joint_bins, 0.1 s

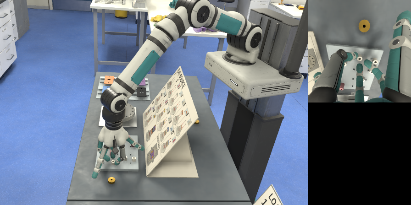R joints -16 62 74 0 44 82, 673 178 35, -1 -1 -100, 41 -91 0, 23, tips 0 -20 147, 111 -37 131, 12 16 146, -11 16 147, -112 -36 130. Torso joints 803. Base. Camera 911 1027 793, -35 -79 -50, -93 37 8

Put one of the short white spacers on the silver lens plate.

128 129 128 128 128 128 38 128 128 128 128 128 128 128 128 128 128 128 128 128 128 128 128 128 128 128
